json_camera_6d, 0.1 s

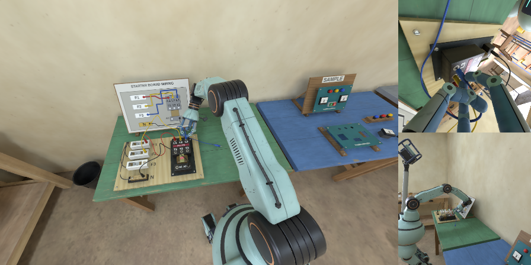R -74 13 763, -27 95 13, -16 9 -98, 17, tips 0 28 100, 10 4 144, -10 3 144. Base. Head -20 53. Camera 718, 0 -60 -80
{"arm": {"position": [-0.074, 0.013, 0.763], "rotation": [0.950, 0.289, -0.123, -0.155, 0.092, -0.984], "gripper": 0.017, "thumb": [0.000, 0.028, 0.100], "index": [0.010, 0.004, 0.144], "middle": [-0.010, 0.003, 0.144]}, "base": [0.000, 0.000, 0.000], "head": [-0.345, 0.927]}

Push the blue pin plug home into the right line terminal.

{"arm": {"position": [-0.073, 0.019, 0.771], "rotation": [0.949, 0.288, -0.124, -0.157, 0.093, -0.983], "gripper": 0.003, "thumb": [0.000, 0.028, 0.101], "index": [-0.007, -0.002, 0.134], "middle": [0.007, -0.002, 0.135]}, "base": [0.000, 0.000, 0.000], "head": [-0.345, 0.927]}
